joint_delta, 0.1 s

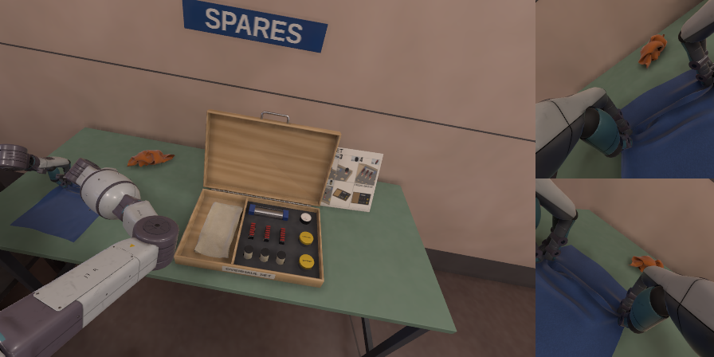R joints 95 -2 -92 83 36 -69 65, 666 355 30, 0 0 -100, 88 48 1, 0, tips 20 46 154, 30 61 154, 7 59 154. L joints 130 90 -132 116 38 -47 73, 582 552 30, 0 0 -100, -93 -37 0, 0, tips 22 -44 153, 30 -62 155, 7 -62 154. Torso joints 456. Base. Camera 296 -562 928, 67 31 -67, 52 -84 13

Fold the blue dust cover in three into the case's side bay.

R507502508512507487498500t506541481i498474487m500489493 L506511516511519484477500t504460482i498526487m500512493 B500500500
